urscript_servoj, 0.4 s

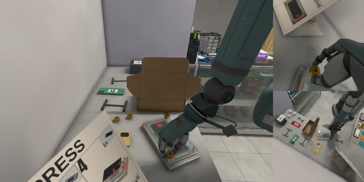R joints -60 34 137 -28 0, 260 381 53, 0 0 -100, 50 87 0, 7, tips 8 31 124, 22 63 126, 6 44 70. Torso joints 722. Base. Camera 78 664 452, 68 -55 -49, -62 -78 1
servoj([-1.0515, 0.5949, 2.3840, -0.4852, 0.0019])
rq_move(235)
set_thumb([0.008, 0.031, 0.124])
set_index([0.022, 0.063, 0.126])
set_middle([0.006, 0.044, 0.070])
set_torso([0.722])
set_base([0.000, 0.000, 0.0000])

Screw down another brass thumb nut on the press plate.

servoj([-1.0504, 0.5940, 2.3852, -0.4850, 0.0013])
rq_move(234)
set_thumb([0.015, 0.028, 0.124])
set_index([0.015, 0.065, 0.125])
set_middle([0.006, 0.044, 0.069])
set_base([0.000, 0.000, -0.0002])
